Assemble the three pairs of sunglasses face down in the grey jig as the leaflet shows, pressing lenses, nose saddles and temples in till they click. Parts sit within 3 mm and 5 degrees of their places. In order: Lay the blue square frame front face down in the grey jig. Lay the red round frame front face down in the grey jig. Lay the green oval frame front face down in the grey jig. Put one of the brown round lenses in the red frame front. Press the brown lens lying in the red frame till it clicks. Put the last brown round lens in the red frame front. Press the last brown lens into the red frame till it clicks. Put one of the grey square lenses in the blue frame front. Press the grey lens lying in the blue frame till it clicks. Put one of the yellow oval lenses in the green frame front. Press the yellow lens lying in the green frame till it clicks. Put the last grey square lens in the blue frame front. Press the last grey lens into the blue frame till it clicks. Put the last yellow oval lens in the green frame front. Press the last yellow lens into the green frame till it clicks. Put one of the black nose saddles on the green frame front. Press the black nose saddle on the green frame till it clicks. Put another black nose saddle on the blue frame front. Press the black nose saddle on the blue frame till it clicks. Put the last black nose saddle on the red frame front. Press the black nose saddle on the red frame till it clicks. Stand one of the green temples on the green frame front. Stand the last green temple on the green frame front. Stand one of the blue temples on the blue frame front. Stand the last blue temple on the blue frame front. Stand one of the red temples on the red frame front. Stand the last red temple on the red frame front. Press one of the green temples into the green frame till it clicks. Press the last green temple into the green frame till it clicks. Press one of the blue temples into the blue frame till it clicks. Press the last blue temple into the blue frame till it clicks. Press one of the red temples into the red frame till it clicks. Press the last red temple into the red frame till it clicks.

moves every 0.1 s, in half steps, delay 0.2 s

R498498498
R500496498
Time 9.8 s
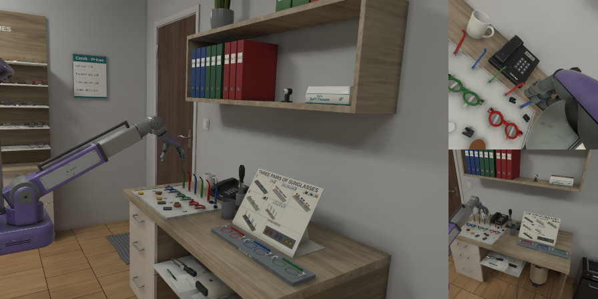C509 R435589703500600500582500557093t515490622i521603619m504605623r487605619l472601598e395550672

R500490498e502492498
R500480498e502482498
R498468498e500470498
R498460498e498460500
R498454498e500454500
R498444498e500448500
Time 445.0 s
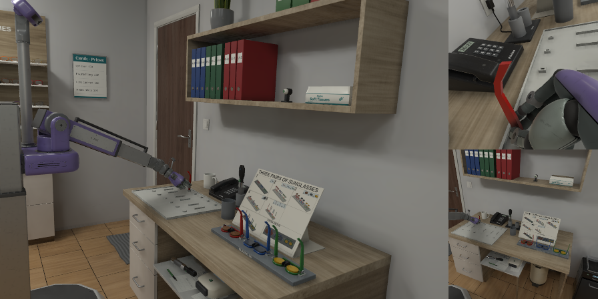C509 R450644780562561549554512417004t515537623i524557622m507555624r491531578l481532570e387603761

Rt500503499i500501500m500498499
Rt500508497i499500500m500495498r500499498l501500499
Rt501512496i499497499m500493497r500499496l501499496
Rt501513496i499495499m499492497l502499496
Rr500499496l502499496
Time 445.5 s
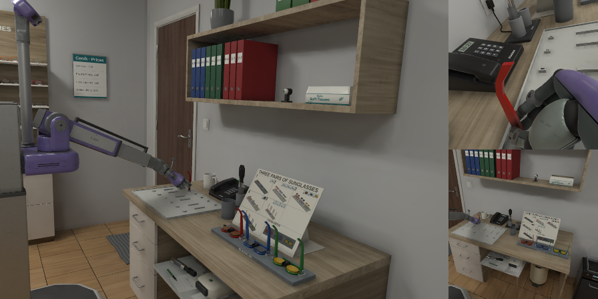C509 R450644780562561549554512417002t515538621i523555621m506555623r491531577l482532569e387603761

Rt501511496r500499496l502500496
Rm500492496r500499496l501499496
Rr500499496l501499496
Rr500499496l500499496
Rr500499496
Rr500499496l500500498
R498498500496500497500r500500496l500501498
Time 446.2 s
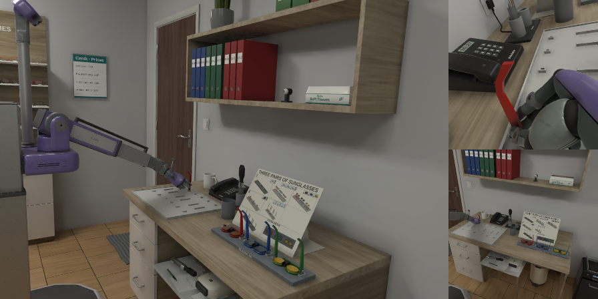C509 R450644780562561549554512417001t515538622i524554621m507554623r492529569l483530559e387603761

R498496502492500497500
R497494504489500494500r500500497
R498490502491500494500
R498482500492500497500r500500497
R499472494
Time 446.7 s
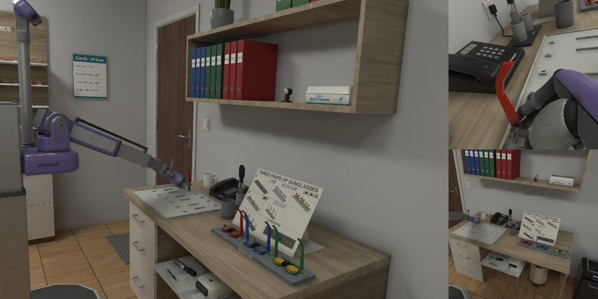C509 R450643781564562546554505416001t515538622i524554621m507554623r492528566l483531557e386603763

R500474488
R504480476
R510486447
R514488413
R516490391
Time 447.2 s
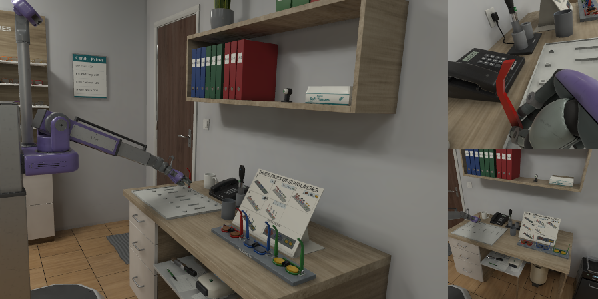C509 R451638776565562544554504416001t515538622i524554621m507554623r492528565l483531556e386599759

R517490387
R516490391502500498500
R514488399
R511490419
R509494443
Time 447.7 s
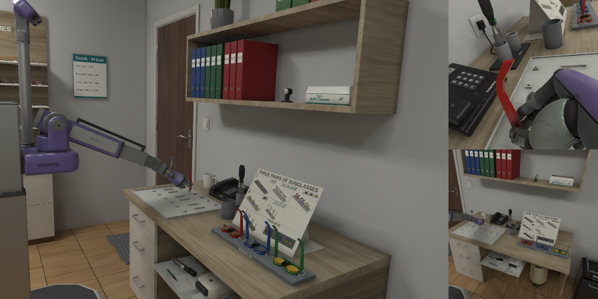C509 R455636751565561545555504416001t515538622i524554621m507554623r492528565l483531556e388597736

R505496470
R502498488
hold
hold
hold
B500497500
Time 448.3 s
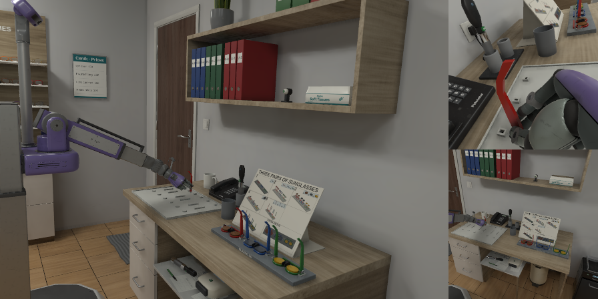C509 R456636744565561545555504416001t515538622i524554621m507554623r492528565l483531556e388596729

B499490500
B497479500
B495468500
B494458500
B493450500
B493443499
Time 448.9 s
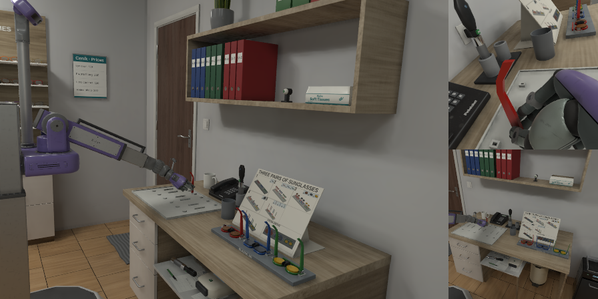C509 R460636734565561545554504416001t515538622i524554621m507554623r492528565l483531556e394596717

B492437499
B491434500
B491433500
B491434500
B491436499
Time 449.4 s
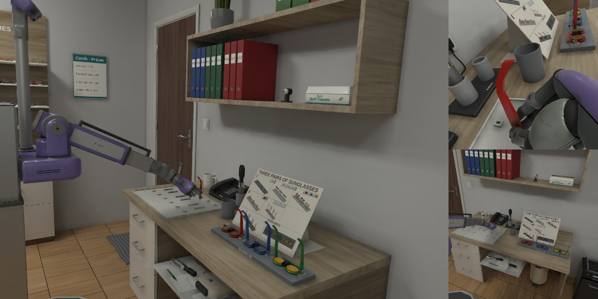C509 R475636705565561545554504416001t515538622i524554621m507554623r492528565l483531556e409596688

B492440499
B493447500
B494455500
B495465500
B496475500
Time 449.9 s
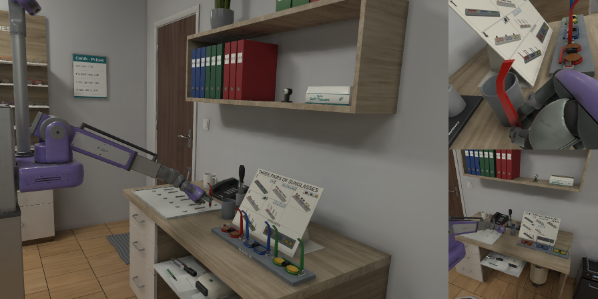C509 R489636676565561545554504416001t515538622i524554621m507554623r492528565l483531556e422596660

Rt502511496 B498487500
R498498502498500500500
hold
hold
hold
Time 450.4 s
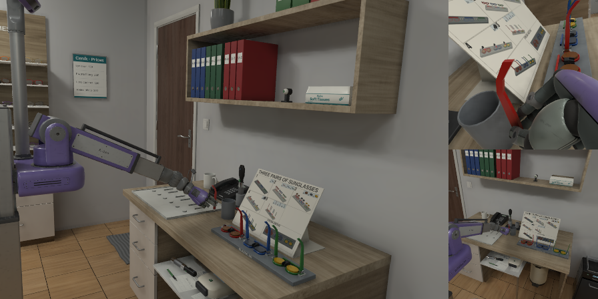C509 R493636668565562545554504416001t516538622i524554621m507554623r492528565l483531556e425596654

R503498472
R506498444
R510498410
R512498390500498500500
R514500379
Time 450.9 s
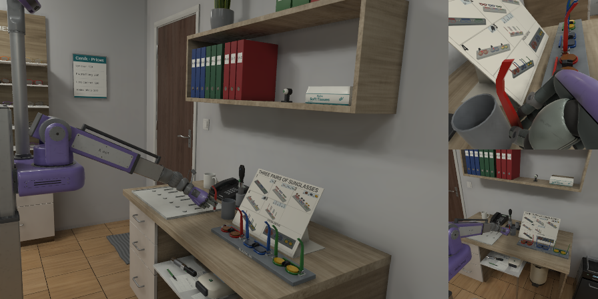C509 R494636662565562545554504416001t516538622i524554621m507554623r492528565l483531556e426596646

R515498375
R515498375500500500500
R514498381
R510500402500500498500
R507500430
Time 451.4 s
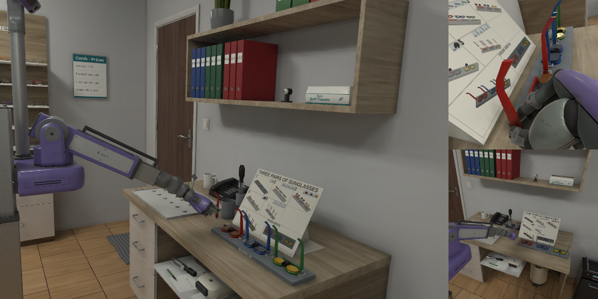C509 R497636633564562546556504417001t516538622i524554621m507554623r492528565l483531556e427595621

R503498462
R503498484500500500500
hold
hold
hold
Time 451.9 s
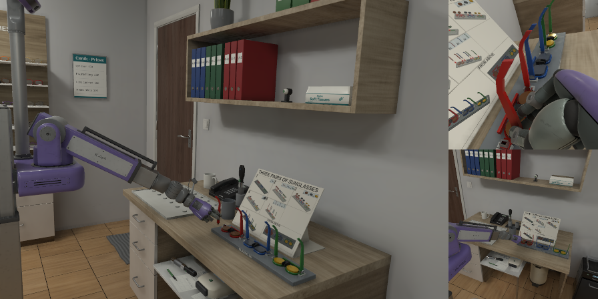C509 R499636620564561546556504417001t516538622i524554621m507554623r492528565l483531556e428595613

hold
hold
R498498502
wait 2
R500500500
hold
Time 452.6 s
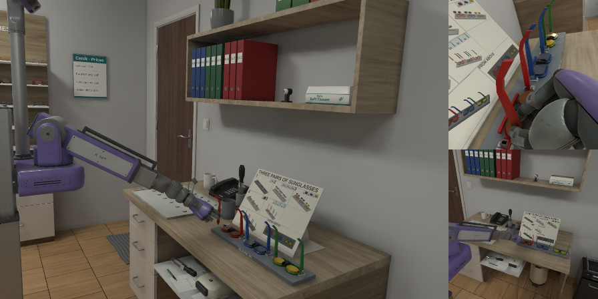C509 R499636621564561546556504417001t516538622i524554621m507554623r492528565l483531556e428595613

hold
R516500511498498498500
R532502524497496495500
R537504529497496495500
R530504524496496497500
R518504513498498498500
R509506506
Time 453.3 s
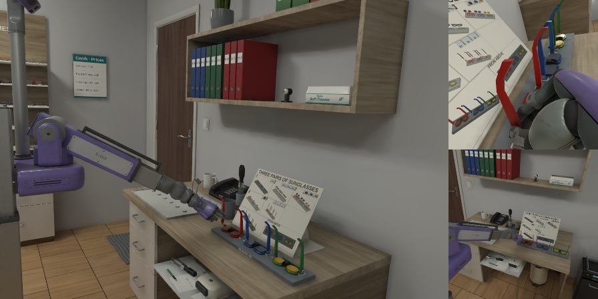C509 R505637626565561546558501419001t516538622i524554621m507554623r492528565l483531556e433597617

R502510500
R500514500
hold
hold
hold
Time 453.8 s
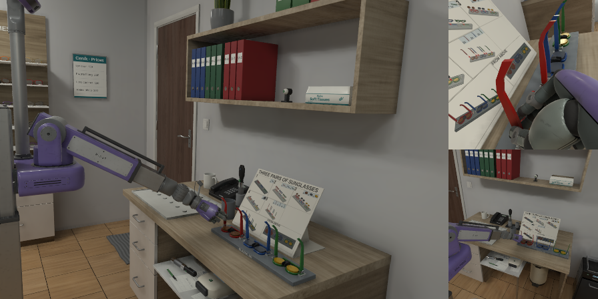C509 R506639627565560546558500419001t516538622i524554621m507554623r492528565l483531556e435600618

R498500500t500508497i500498499m499495497
Rt500503499i500499500m500498499r500500499
R498502500t500499500i500501500m500501500r500499500l499500500
R500502498r499500500l500500499
Rt500499500i500501500m500501500r500501500l501500500
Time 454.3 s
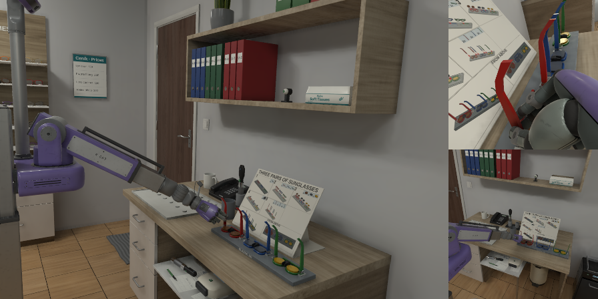C509 R506639627565560546558500419003t516537622i524555621m507555623r492528565l483531556e434600618

R496498497i500501500m500501500r500501500l501500500
R482496489t500497500i500503501m500503500
R467494478t500494500i500507502m500508500r500500503l500500502
R462490473498500502500t500491500i500510502m500510500l500500508
R467482471495500507500t499490500i500511501m500511500r500502509l500499508
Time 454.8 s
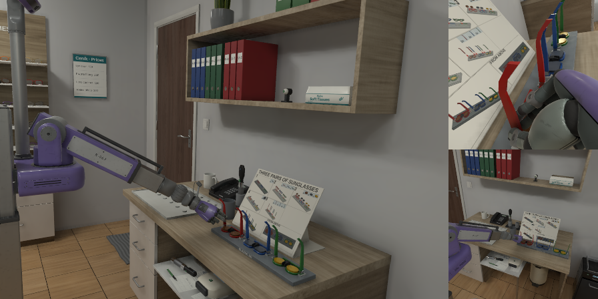C509 R503639625565560546558500419011t516533622i524559622m507559623r492529566l483531556e432600616

R476468467489502516500t499489500i500511500m500511500l499501507
R484456465486502522500t500489500i500511500m500511500r499502506l500501503
R491458470486502522500t500489500i500511500m500511500r499501504l500502506
R494470479489500516500t500491500i500509499m500509500
R496484489492500509500t500495500l500501502
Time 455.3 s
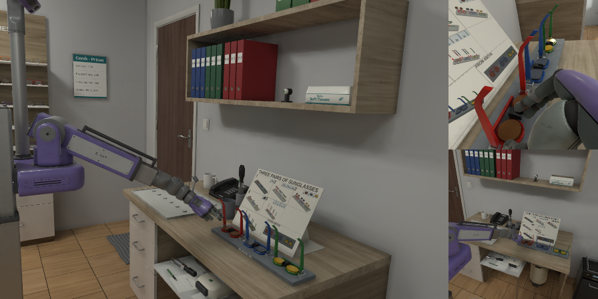C509 R497632617557571540557500418045t515517622i524577624m507577623r491531576l482532566e429588612

Rl500500502
Ri500501500
hold
hold
B500498500
B500491500
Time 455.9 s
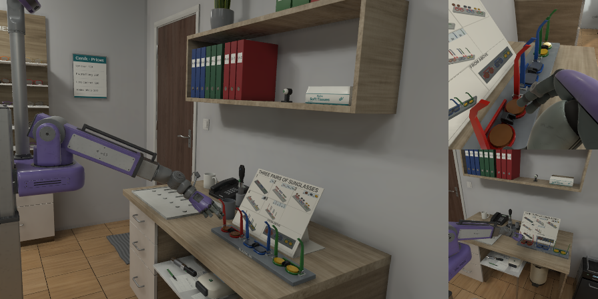C509 R497631616554575538557500418055t515512622i524582623m507582623r491531578l482532570e429586612

B500482500
B500472500
B499463500
B499455500
B499448500
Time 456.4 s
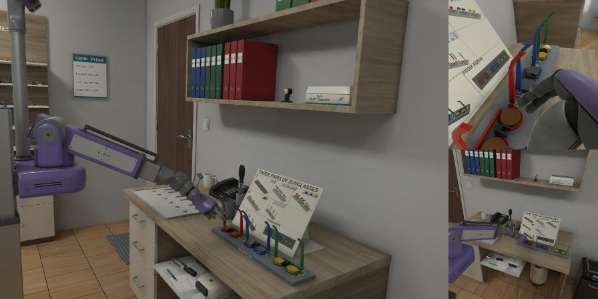C509 R503631606554575538557500418055t515512622i524582623m507582623r491531578l482532570e435586602

B499442500
B499437500
B500432500
B499430500
B499429499
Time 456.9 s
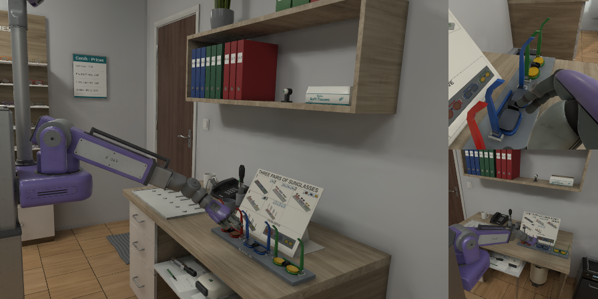C509 R520630580555575538557500418055t515512622i524582623m507582623r491531578l482532570e452586576

B499429499
B499431500
B499435500
B499439500
B500445500
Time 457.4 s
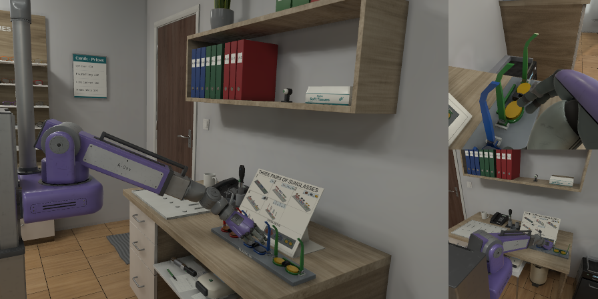C509 R540631548554575538557500418055t515512622i524582623m507582623r491531578l482532570e472586545

B500451500
B499459500
B499468500
B500477500
B500486500
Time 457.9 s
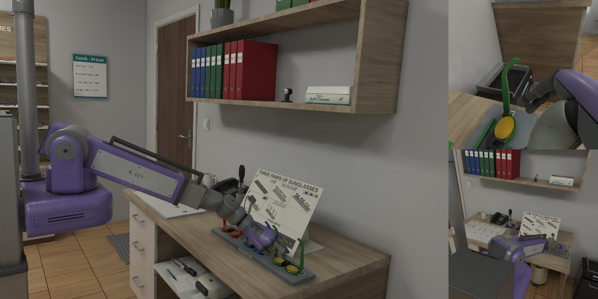C509 R553631528554575538557500418055t515512622i524582623m507582623r491531578l482532570e485586525

hold
hold
hold
hold
hold
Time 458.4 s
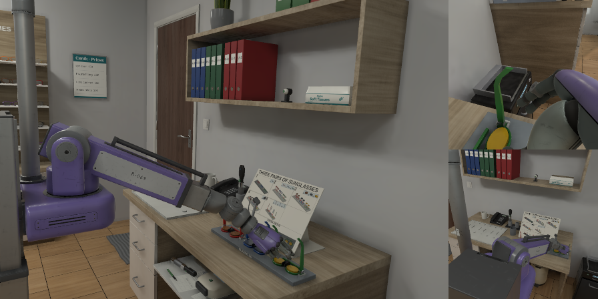C509 R555630525554575538557500418055t515512622i524582623m507582623r491531578l482532570e487586522

R509484494495500507500
R519466487489502514500
R530446479484502523500
R537438476480502531500
R544434473477502536500
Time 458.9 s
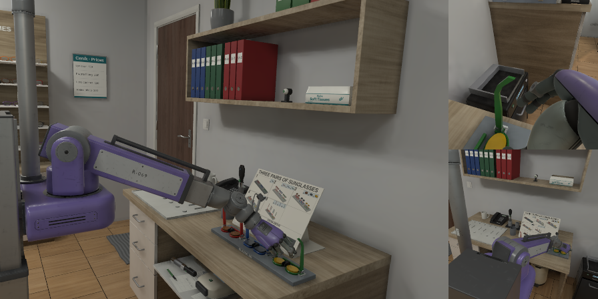C509 R558625523548581532556499417055t515512622i524582623m507582623r491531578l482532570e492579522

R545436474475502536500
R544444473475502534500
R541452475478502533500
R532464479483502527500
R523476486488502520500
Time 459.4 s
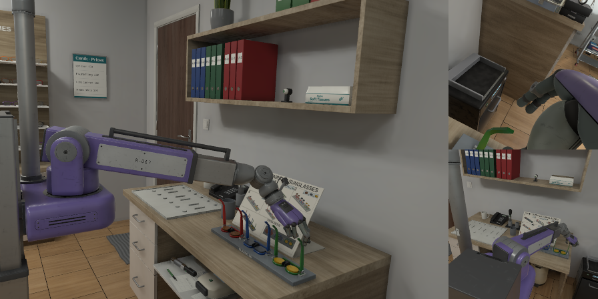C509 R567612516522596514555500417055t515512622i524582623m507582623r491531578l482532570e514561525

R512488492492500511500
hold
hold
hold
R501510494
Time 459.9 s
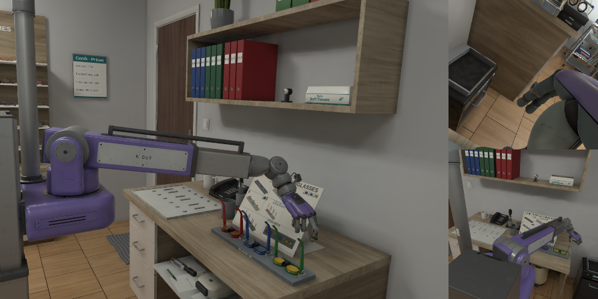C509 R570609514513599508555500416055t515512622i524582623m507582623r491531578l482532570e521557526

R502518488502502498500
R502524488
R501520494
R504514503
R506504509
R510504514t501500500
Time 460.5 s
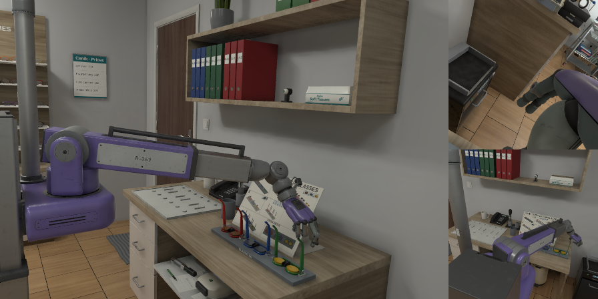C509 R571613513514599509554500416055t514512622i524582623m507582623r491531578l482532570e522561524

R509506516
R508512512498500500500t503499500
R507520507
R507526505
R507530505t505496502
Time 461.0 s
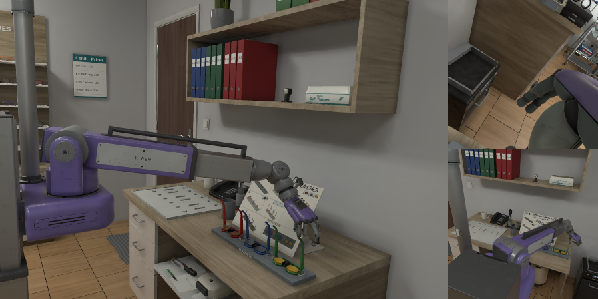C509 R572613515513599509554501416052t512515621i524582623m507582623r491531578l482532570e524561526

R508530503t507494503
R506528503t508491504
Rt509490504
R506526503t509489504
R502516500t510488503
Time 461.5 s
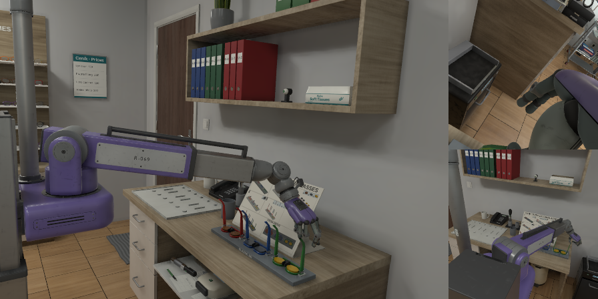C509 R572614515512599510555502416049t511518620i524582623m507582623r491531578l482532570e525561526

R500502500t510488503
R498486500t509490502
R495474503
R483472517t498501500
R469484535t494506499
